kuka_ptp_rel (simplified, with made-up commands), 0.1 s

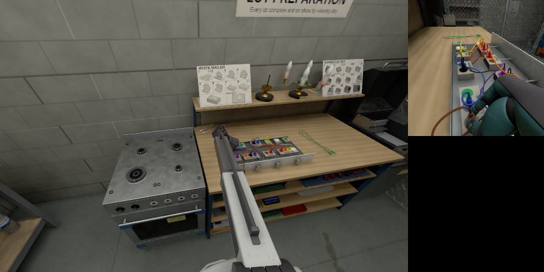R joints 10 82 282 -47 -73 136, 843 -283 63, 50 -26 -82, -54 -84 -5, 0, tips 15 38 121, 17 58 121, 7 32 70, -8 28 65, -17 31 57. Torso joints 693. Base. Camera 37 151 826, 77 -18 -61, -23 -97 0

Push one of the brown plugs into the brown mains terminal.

PTP_REL {A1 0.03, A2 -0.15, A3 0.2, A4 -0.03, A5 0.12, A6 0.09}
